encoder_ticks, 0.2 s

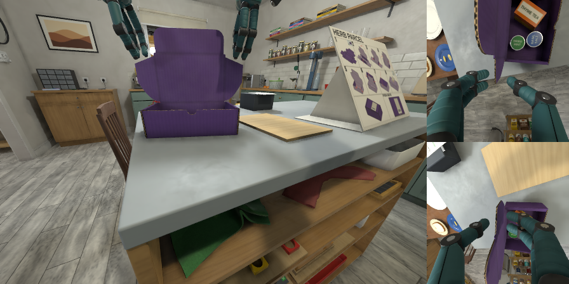R joints 112 52 -58 70 87 -98 -135, 636 -164 330, 23 7 -97, -97 5 -23, 29, tips 0 -24 146, 12 23 147, -12 23 147. L joints 116 46 -65 61 -86 91 -142, 652 104 327, 21 -18 -96, -97 5 -22, 31, tips 0 24 145, 12 -23 147, -12 -25 146. Torso joints 429. Base. Camera 194 -16 250, 91 -16 -38, -17 -98 0
3319,2638,1383,2843,3032,932,516,29,0,-24,146,12,23,147,-12,23,147,3369,2567,1307,2738,1072,3082,437,31,0,24,145,12,-23,147,-12,-25,146,429,0,0,2048

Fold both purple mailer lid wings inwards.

3297,2634,1381,2852,3021,952,519,21,0,-19,146,12,18,147,-12,18,147,3350,2561,1302,2744,1063,3060,441,24,0,20,145,12,-18,147,-12,-21,146,429,0,0,2048
